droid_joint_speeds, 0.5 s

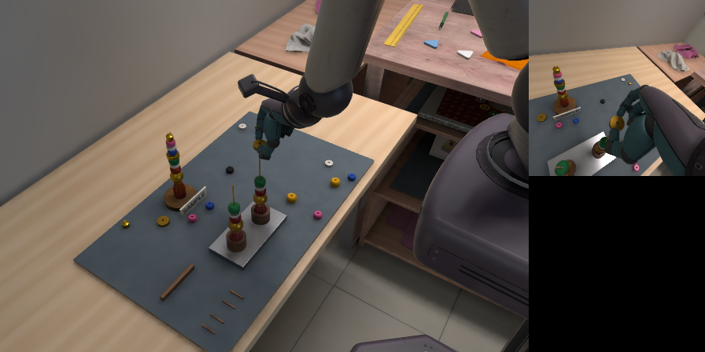R joints -34 41 -23 131 29 -24 43, 478 44 957, 24 24 -94, 70 -72 -1, 12, tips 17 28 107, 18 64 108, 6 45 63, -10 43 56, -22 41 51. Torso joints 800. Base. Camera 60 566 1512, 45 -58 -68, -79 -61 -1

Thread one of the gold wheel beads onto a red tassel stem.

[-0.11, 0.05, -0.02, 0.02, 0.18, -0.02, 0.01, 1.00, 0.000, 0.000, 0.000, 0.000, 0.000, 0.000, 0.000, 0.000, 0.000, 0.000, 0.000, 0.000, 0.000, 0.000, 0.000, 0.000, 0.000, 0.000, 0.000]
